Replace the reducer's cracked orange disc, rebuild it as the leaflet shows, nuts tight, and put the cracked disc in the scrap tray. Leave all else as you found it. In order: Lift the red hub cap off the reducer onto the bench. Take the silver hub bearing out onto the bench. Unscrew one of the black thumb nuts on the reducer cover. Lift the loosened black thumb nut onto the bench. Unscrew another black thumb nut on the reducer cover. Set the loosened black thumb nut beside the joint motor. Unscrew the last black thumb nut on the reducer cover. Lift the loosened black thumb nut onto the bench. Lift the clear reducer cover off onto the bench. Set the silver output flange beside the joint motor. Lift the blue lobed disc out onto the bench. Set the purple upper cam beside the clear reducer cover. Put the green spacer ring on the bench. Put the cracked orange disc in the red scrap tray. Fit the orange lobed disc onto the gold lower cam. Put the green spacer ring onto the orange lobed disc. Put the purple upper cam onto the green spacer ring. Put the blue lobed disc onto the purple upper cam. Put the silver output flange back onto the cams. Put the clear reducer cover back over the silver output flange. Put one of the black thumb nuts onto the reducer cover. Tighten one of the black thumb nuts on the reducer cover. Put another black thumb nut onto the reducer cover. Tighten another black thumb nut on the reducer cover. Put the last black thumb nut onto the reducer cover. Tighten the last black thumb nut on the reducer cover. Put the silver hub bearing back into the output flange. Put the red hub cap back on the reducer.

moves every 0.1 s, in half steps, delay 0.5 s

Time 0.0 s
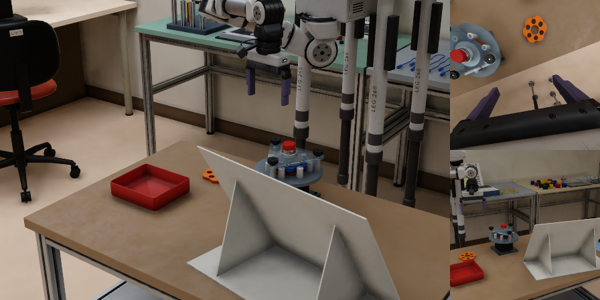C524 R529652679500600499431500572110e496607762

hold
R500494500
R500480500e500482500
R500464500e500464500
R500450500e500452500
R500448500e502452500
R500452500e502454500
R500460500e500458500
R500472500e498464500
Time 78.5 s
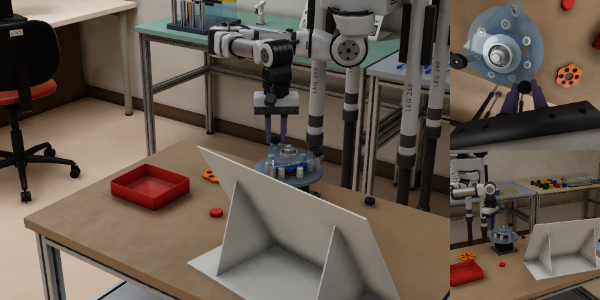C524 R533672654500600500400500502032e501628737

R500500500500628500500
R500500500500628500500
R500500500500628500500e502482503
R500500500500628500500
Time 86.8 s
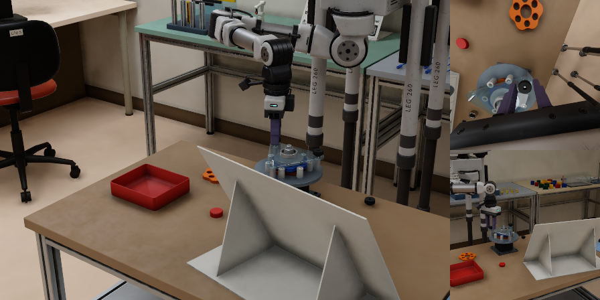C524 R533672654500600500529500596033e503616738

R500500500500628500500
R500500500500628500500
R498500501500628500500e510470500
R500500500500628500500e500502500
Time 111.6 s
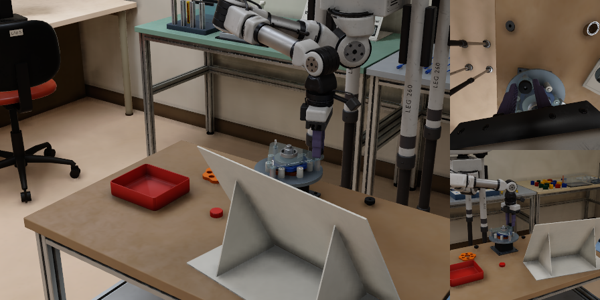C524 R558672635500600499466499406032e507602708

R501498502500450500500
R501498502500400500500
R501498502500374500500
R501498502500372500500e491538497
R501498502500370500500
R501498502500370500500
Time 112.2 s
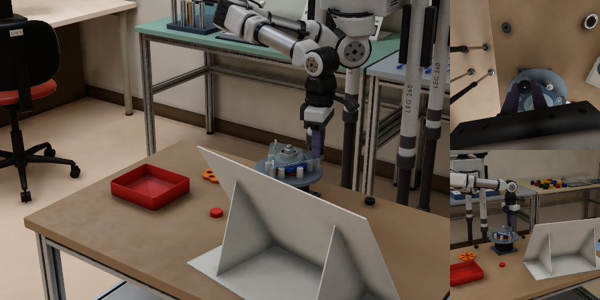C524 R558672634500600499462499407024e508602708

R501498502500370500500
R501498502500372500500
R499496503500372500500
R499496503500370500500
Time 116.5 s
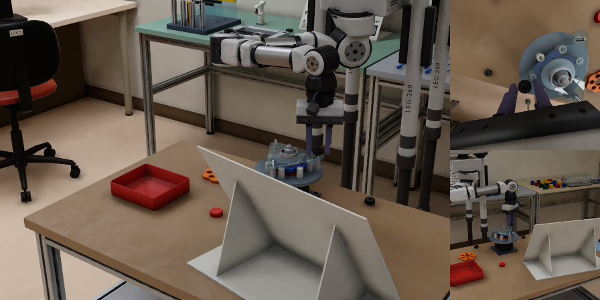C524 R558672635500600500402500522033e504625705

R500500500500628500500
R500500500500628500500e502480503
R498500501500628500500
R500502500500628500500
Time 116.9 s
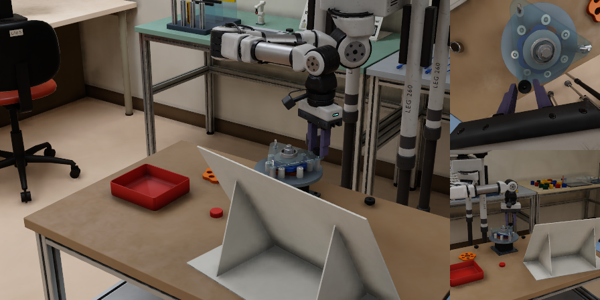C524 R558672635500600500456500590033e504621706

R500502500500626500500
R500500500500626500500
R500500500500628500500e507472503
R500500500500628500500
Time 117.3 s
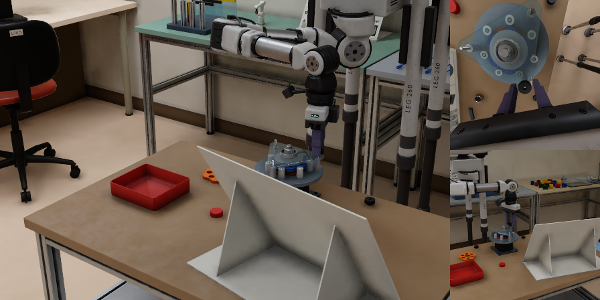C524 R558672635500600500543500590033e504616707

R500500500501628502500
R500500500501628502500
R502500499500628500500e509468503
R500500500500628500500e501492504
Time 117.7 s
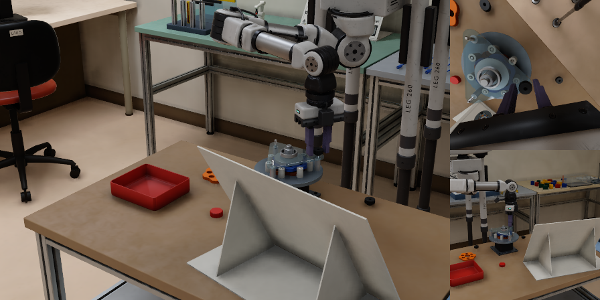C524 R558672635500600500597500523033e505610708

R499500503500628500500e498504501
R500500500500626500500
R500502500500626500500e500500500
R500500500501610502467e497506499
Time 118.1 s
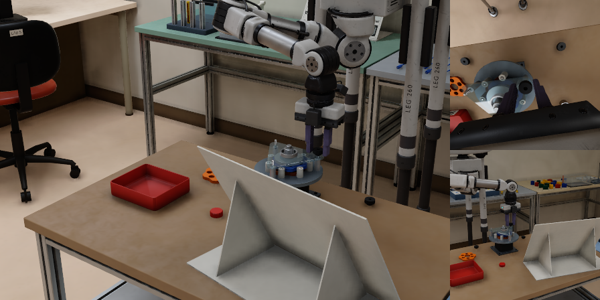C524 R558672635500600500578500438033e507603708

R500500500500564500500
hold
R500500500500502500500
hold
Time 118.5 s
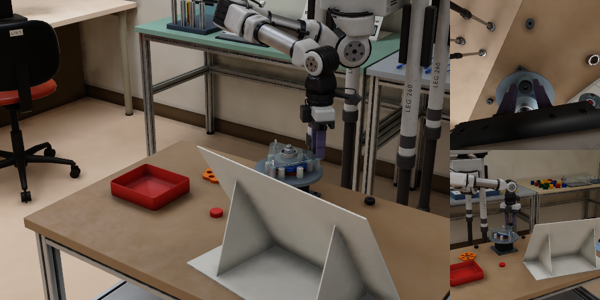C524 R558672635500600499501499400033e508601708

hold
hold
hold
R501500502500450500500
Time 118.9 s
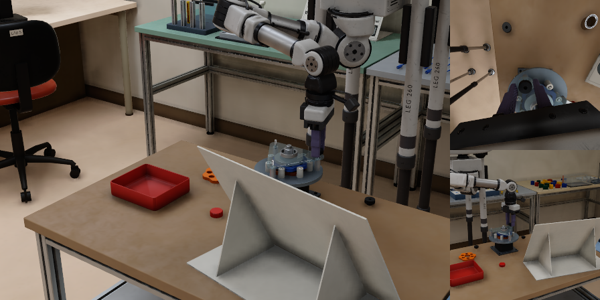C524 R558672635500600499462499407029e507602708

R501500502500400500500
R501500502500374500500
R501500502500372500500e489540498
R501500502500370500500
R501498502500370500500
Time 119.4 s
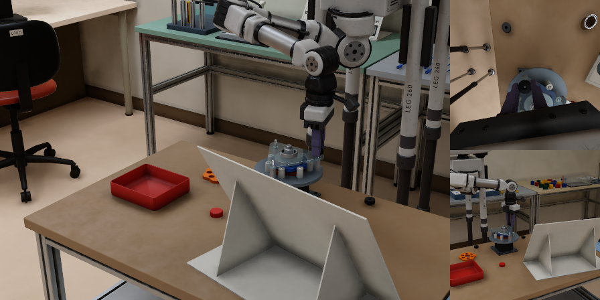C524 R558672634500600499462499407024e508602708

R499498503500370500500
R499498503500370500500
R499498503500370500500
R499498503500372500500
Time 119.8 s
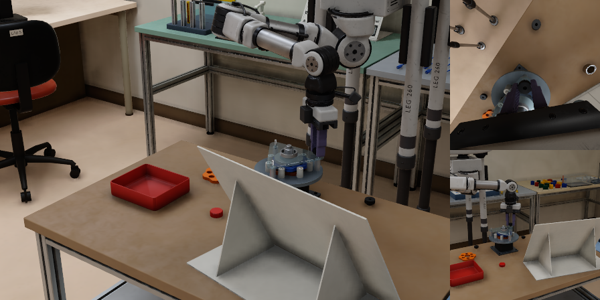C524 R558672634500600499537499407024e506608708

R499498503500372500500e498528494
R499498503500370500500
R498498504500370500500
R498498504500370500500
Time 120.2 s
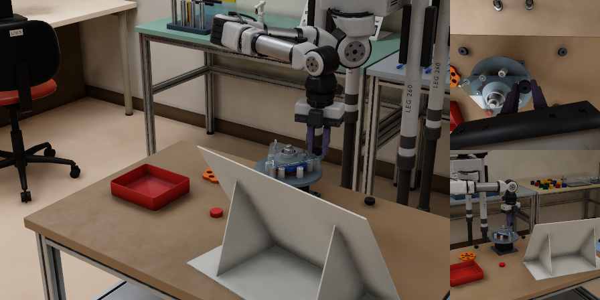C524 R558672634500600499596500471024e505614707

R497496502500372500500
R497496502500372500500
R498496501498372501500
R498496501500370500500e497522499
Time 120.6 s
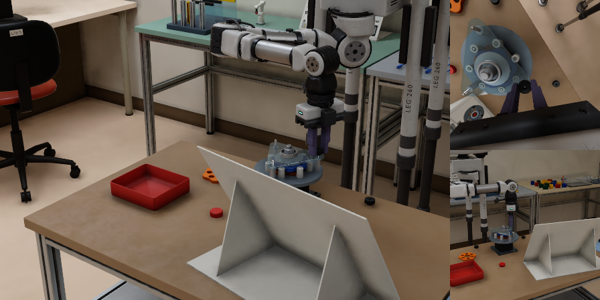C524 R558672634500600500582500557024e504619706

R498496501500370500500
R497496499500370500500e499490503
R497496499499372498500
R497496499499372498500e499494506
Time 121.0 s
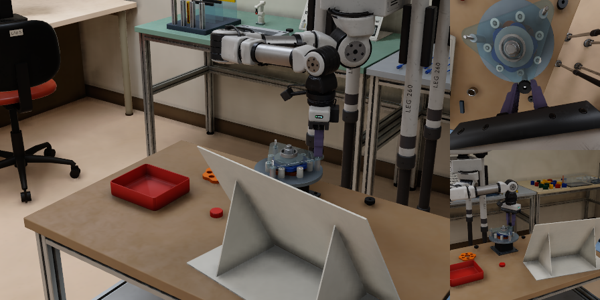C524 R558672634500600500507500600024e504623705

R497496499499372498500
R497496499500380500500
R499496498500422500500
R500496500499468498500
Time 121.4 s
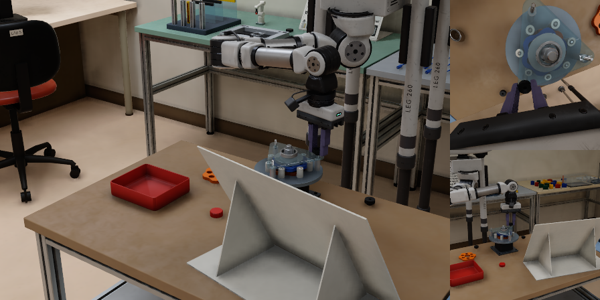C524 R558672635499600500426500567024e504625705

hold
hold
R500500500500500500500
hold
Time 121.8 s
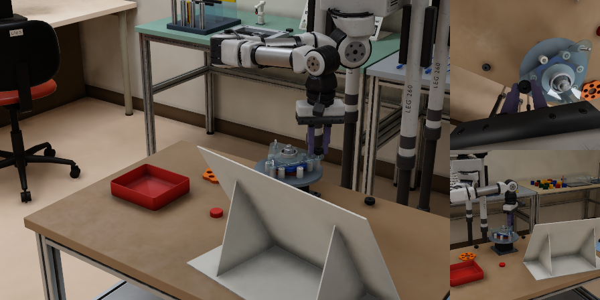C524 R558672635499600500401499486024e504626705

hold
hold
R500500500500500500510
R500500500500500500508
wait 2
R500500500500504500500
R500498500500540500500
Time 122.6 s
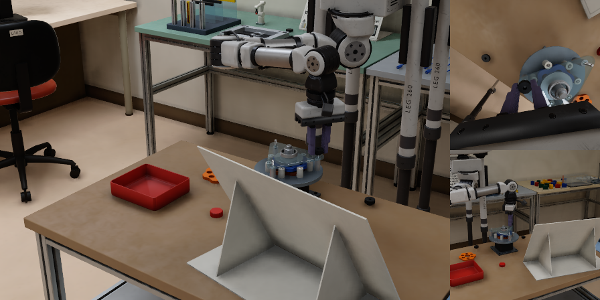C524 R558672635500600500404499472024e504626705

R500496500500588500500
R500496500500618500500
R500500500500626500500
R500500500500628500500
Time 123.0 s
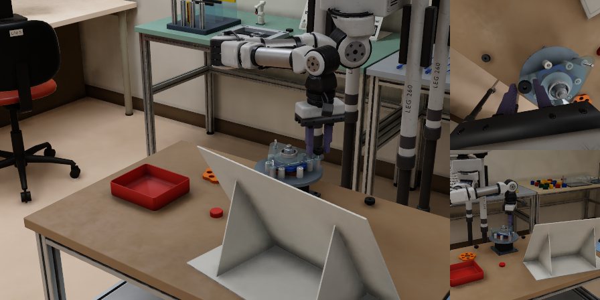C524 R558672635499600500404499472034e504626705

R500500500500628500500
R498500501500628500500e501486504
R500502500500628500500
R500500500500628500500
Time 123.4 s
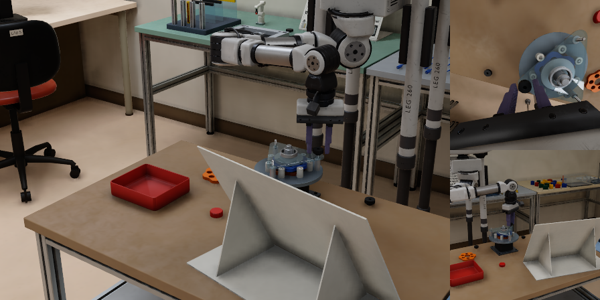C524 R558671635499600500402500522032e504624705

R500500500500628500500
R500500500500628500500
R500500500500628500500
R500500500500626500500
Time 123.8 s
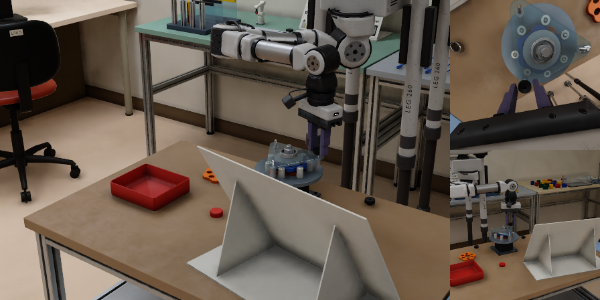C524 R558671635500600500456500590032e504619706

R500500500500626500500
R500500500500628500500e505474504
R500500500500628500500
R500500500500628500500
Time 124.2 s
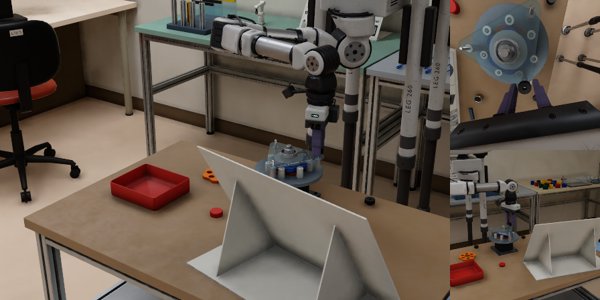C524 R558672635500600500543500590032e505614707

R500502500501628502500
R500500500501628502500
R500500500500626500500e501496502
R498500501500626500500e497508502
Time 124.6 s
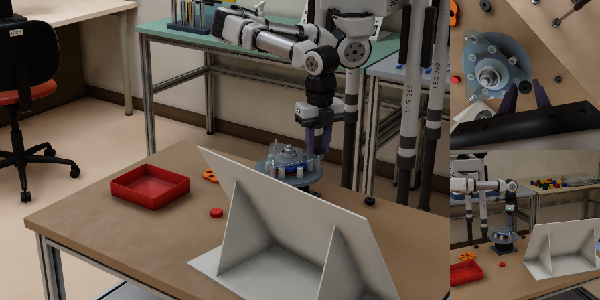C524 R558672635500600500597500523032e506608708

R500502500500628500500e497506502
R500500500501628502500e499502498
R501500502500624500468
R500500500500588500500
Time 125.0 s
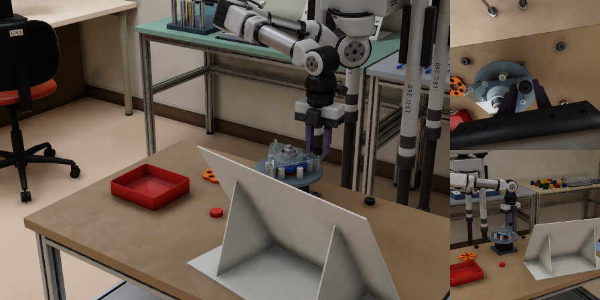C524 R558672634500600500578500438032e508601708

R500500500500540500500
hold
hold
hold
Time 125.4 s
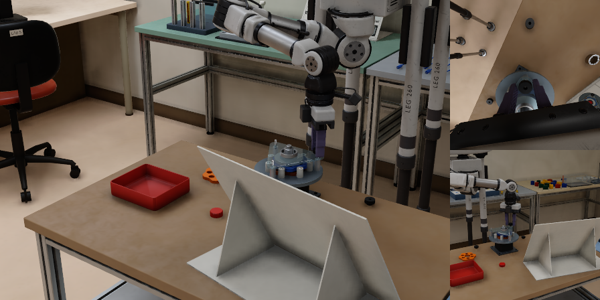C524 R558672635500600500501500400032e507602708

hold
hold
R501500502500450500500e493522497
R501500502500400500500
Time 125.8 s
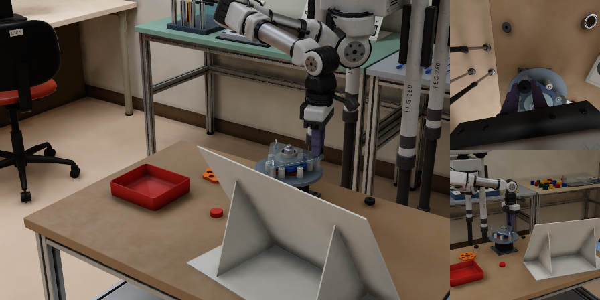C524 R558672634500600499462499407024e508600709

R501500502500372500500
R501498502500370500500
R501498502500370500500
R501498502500370500500
R502498503500370500500e494538495
R501498504500370500500
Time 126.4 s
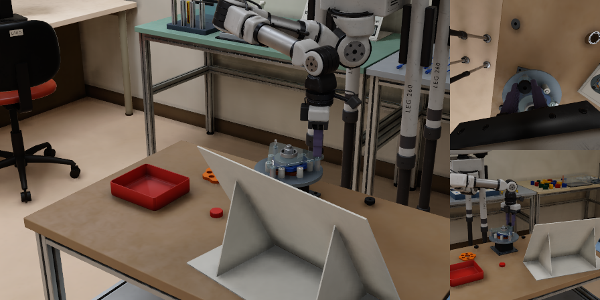C524 R558672634500600499493499400024e507603708

R501498504500370500500
R501498504500370500500
R499498503502370499500
R499498503502370499500
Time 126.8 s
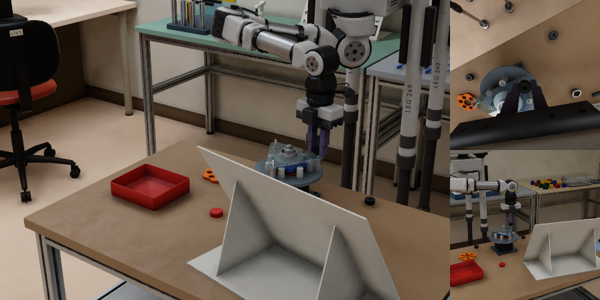C524 R558672634500600499574500432024e506609707

R498496504500370500500
R498496504500370500500
R498496504500370500500
R497496502500370500500
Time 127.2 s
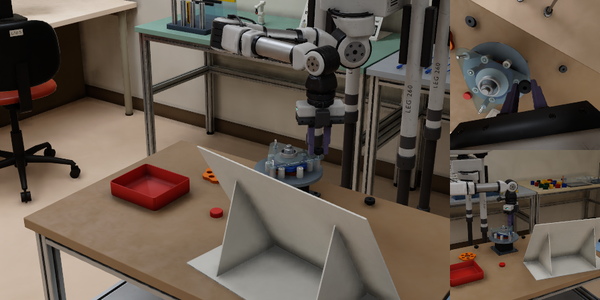C524 R558672634500600499599500515024e504616707

R497496502500370500500e499528496
R497496502500370500500
R496496501500370500500
R497498499501372502500e502482499
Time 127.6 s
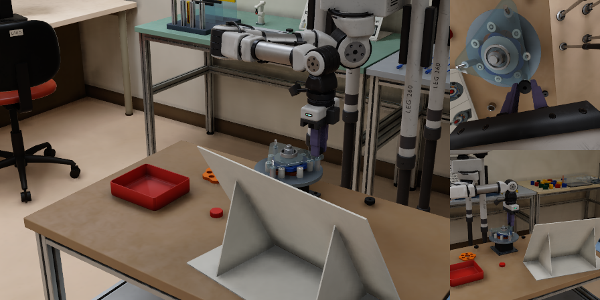C524 R558672634500600499550501587024e504620706

R497500499501372502500
R498500501498372501500
R498500501500372500500
R500498500500382500500
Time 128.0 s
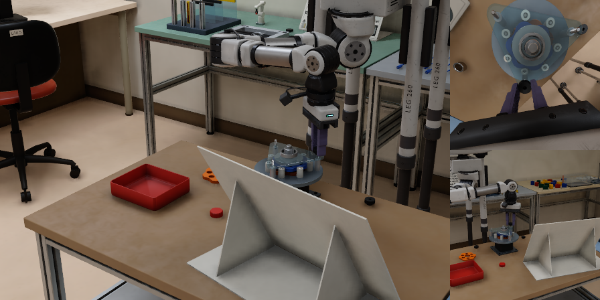C524 R558671635500600499462501593024e504626705

R499498498500422500500
R500500500
hold
hold
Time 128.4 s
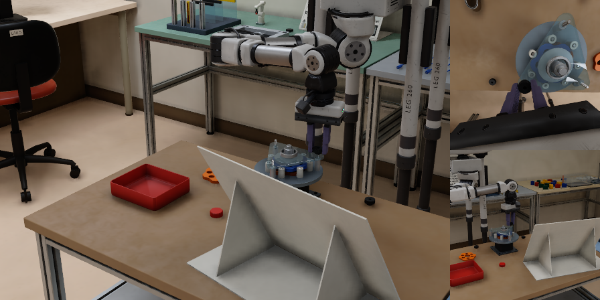C524 R558671635500600499404500528024e504625705

R502478496
R507460488500506500500
R519470468500534500500
R533498446500570500500
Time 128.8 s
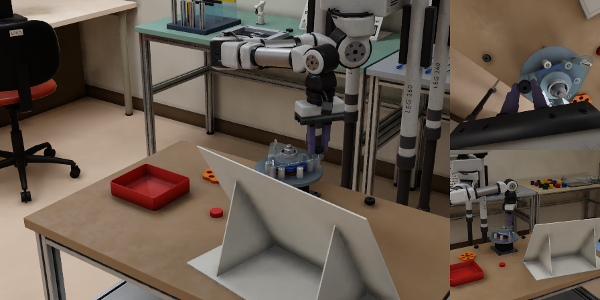C524 R558671635500600499404500472024e504627705

R544520423500596500500
R551530412500608500500
R553534408500612500500
R551538409498614501500
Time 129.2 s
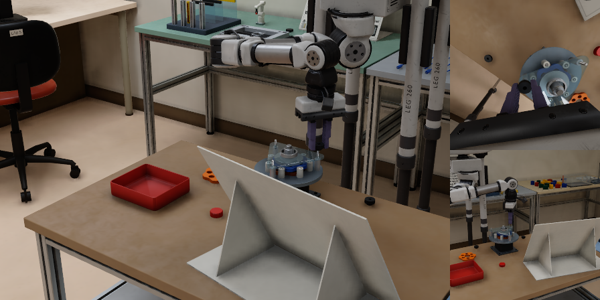C524 R558667634500600499404500473024e504625704

R547548420498614501500
R540560431498614501500
R530580448497610499500
R522596461497602499500
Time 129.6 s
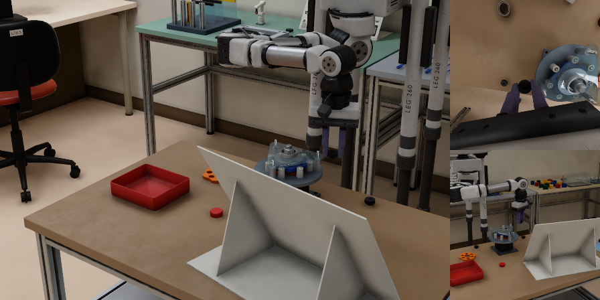C524 R567669620500600500405500532024e510621689

R512602479497590499500e512556479
R507592493500574500500
R500570500500550500500
R500544500500528500500
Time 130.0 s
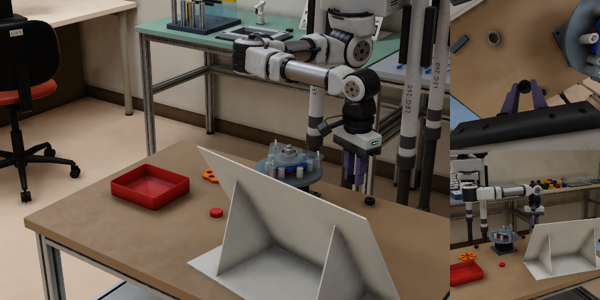C524 R576679603499600501457499590024e520622673

R498520501498512501500
R500506500
hold
hold
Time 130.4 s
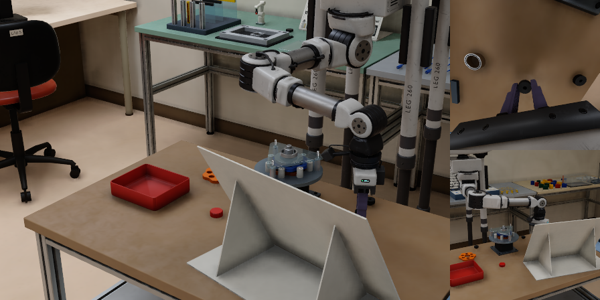C524 R579698598500600500520500598024e523631668

R500502500502500499514
hold
hold
hold
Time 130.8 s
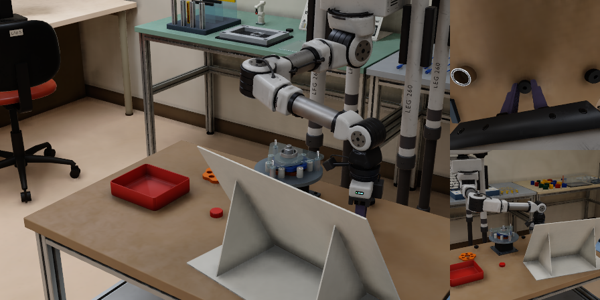C524 R579704598499600499533501595024e523634668

hold
hold
hold
hold
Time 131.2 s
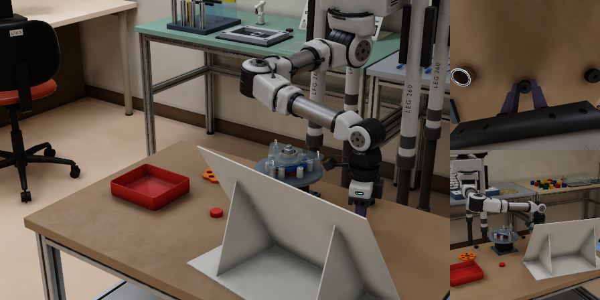C524 R579704598500600500533500594030e523634667

R500476500
R500450500500502500500
R498422504498506501500
R491410508500508500519
R479404519500508500500
R467408533500510500500
R451422548500512500500
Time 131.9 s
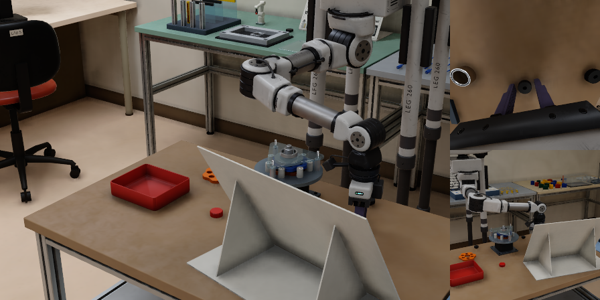C524 R579703598500600500533500595038e523634667

R440436558502512499500
R432450566502512499500
R429458570500512500500e458484584
R428464571501512502500e458492592
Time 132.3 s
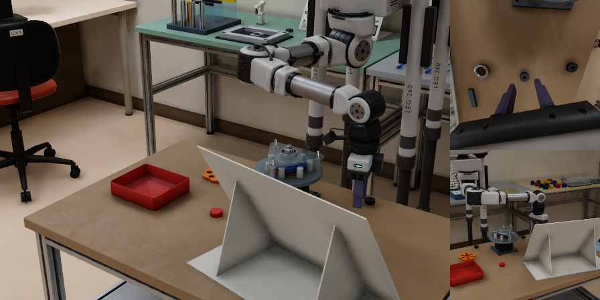C524 R577685600500600499537501593038e521624670

R428468571502510499500
R426476573502510499500
R428486571500510500500
R436498563501510502500
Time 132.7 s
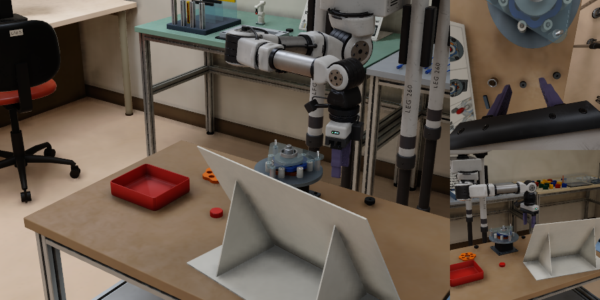C524 R566671611500600499545501589057e513617684

R449508549503508501500
R470520530
R487526513
R497520502500500500500
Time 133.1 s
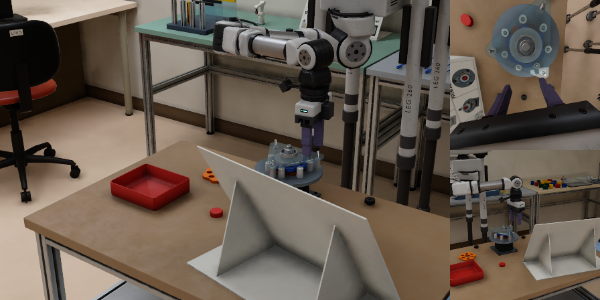C524 R551665626500600499551501586057e505616703

hold
hold
hold
R500512500
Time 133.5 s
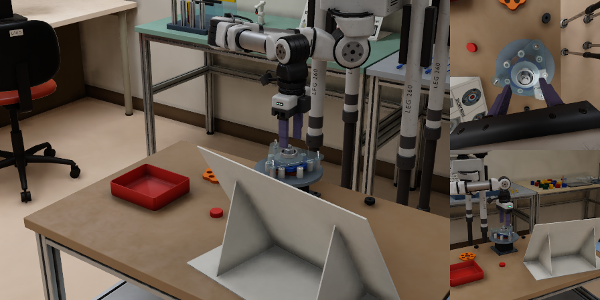C524 R541666636500600500556500583057e502617717

R500524500
R500526500
R500520500
hold
hold
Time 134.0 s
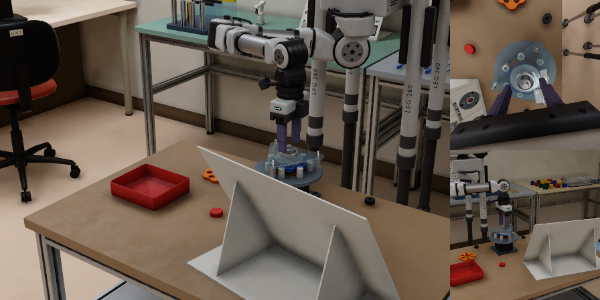C524 R540668637500600500556500583057e502618718

R500500500
R500502500500500500460
R500502500500500500460
R500500500500500500460
